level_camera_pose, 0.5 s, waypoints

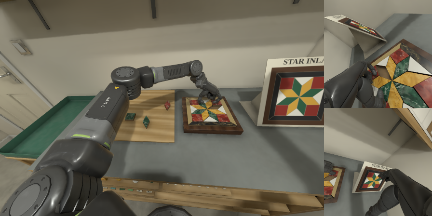R 407 63 278, 0 100 0, 58 1 81, 96, tips 15 -12 123, 21 106 124, 4 106 125, -13 107 122, -28 104 102. L 226 403 469, -1 100 -3, -100 0 8, 28, tips 16 -17 107, 17 -76 108, 7 -44 64, -10 -42 57, -22 -41 51. Base. Head 36 35. Camera 1291, -6 66 75, 100 8 0
R602516320500600500558501581096t500500500i500500500m500500500r500500500l500500500 L556601367499600497400500508028t500500500i500500500m500500500r500500500l500500500 B500500500 E500500

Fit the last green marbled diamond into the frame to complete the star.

R601516320500600499558501581096 L507596357500600500402500520027t500500499i500500499m500501509r500501509l501502508
